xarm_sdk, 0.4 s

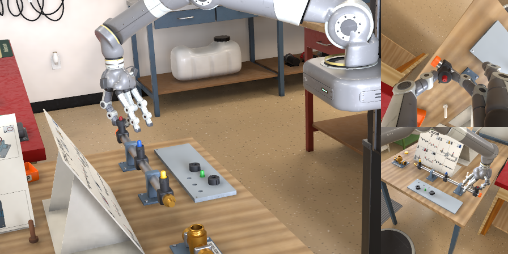R 645 -437 117, 0 0 -100, -66 75 0, 27, tips 0 -26 176, 30 95 176, 0 25 177, -30 97 176. Base. Camera 786 1535 735, -17 -93 -32, -98 21 -7
arm.set_servo_cartesian([644.7, -436.7, 117.0, 179.9, 0.0, -138.8])
arm.set_gripper_position(152)
arm.move_thumb(0.0, -25.8, 175.7)
arm.move_index(30.3, 95.0, 176.4)
arm.move_middle(0.0, 24.7, 177.4)
arm.move_ring(-30.3, 96.7, 175.8)
base.move(0.0, 0.0, 0.0)

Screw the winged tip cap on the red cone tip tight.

arm.set_servo_cartesian([644.3, -437.0, 116.9, 179.9, 0.0, -126.4])
arm.set_gripper_position(193)
arm.move_thumb(0.0, -30.4, 175.9)
arm.move_index(30.3, 95.8, 175.9)
arm.move_middle(0.0, 29.2, 177.8)
arm.move_ring(-30.3, 97.8, 175.7)
base.move(0.2, 0.0, 0.0)
